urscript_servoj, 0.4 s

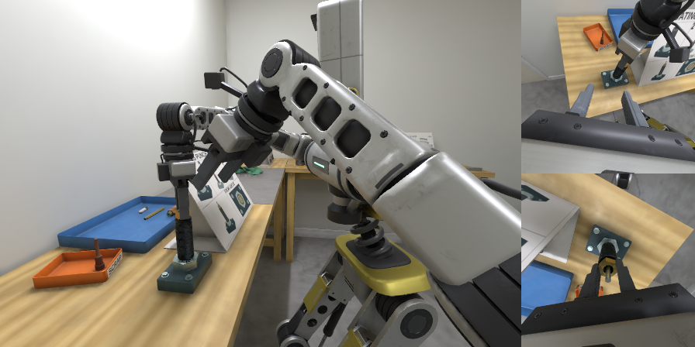R joints 112 -2 -99 66 -66 90 46, 456 66 166, 0 0 -100, -35 94 0, 28. L joints 82 71 -38 130 -78 85 22, 374 201 271, 52 -44 -73, -65 -76 0, 50. Torso joints 360. Base. Camera 343 614 364, -12 -97 -20, -99 12 0
servoj([1.9619, -0.0402, -1.7290, 1.1522, -1.1436, 1.5795, 0.8031]) # right
rq_move(190) # right
servoj([1.4290, 1.2384, -0.6679, 2.2671, -1.3630, 1.4808, 0.3802]) # left
rq_move(138) # left
set_torso([0.360])
set_base([0.000, 0.000, 0.0000])

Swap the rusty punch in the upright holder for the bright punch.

servoj([2.0309, -0.0548, -1.8368, 1.1532, -1.0333, 1.5139, 1.6785]) # right
rq_move(254) # right
